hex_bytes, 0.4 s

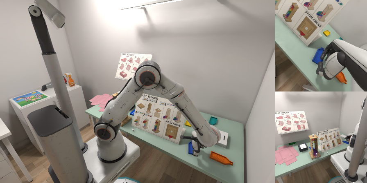R 333 724 605, -1 100 -1, 32 1 95, 3, tips 25 49 155, 26 84 157, 9 62 105, -14 57 94, -30 56 85. Base. Camera 1561, -2 42 91, 100 5 0

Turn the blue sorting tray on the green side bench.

8177FC800800800800FAB800800800800800800800800800800800800800800800800800800
